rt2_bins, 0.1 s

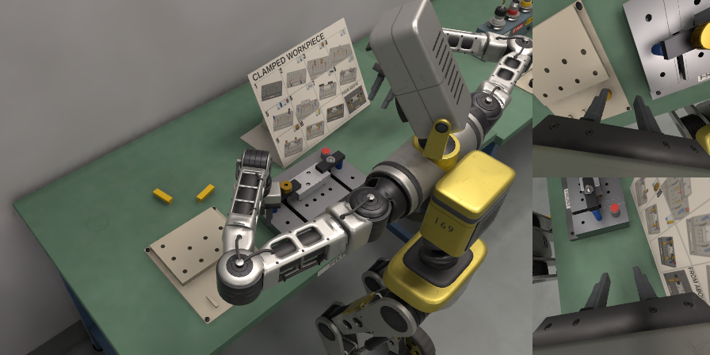R 351 -259 150, 4 50 -86, 100 -8 0, 41. L 307 287 105, 0 0 -100, -66 -76 0, 46. Base. Camera -303 875 1185, 48 -48 -74, -71 -71 1

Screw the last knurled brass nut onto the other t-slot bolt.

0 128 128 128 128 128 128 160 126 133 126 129 129 162 148 128 128 128
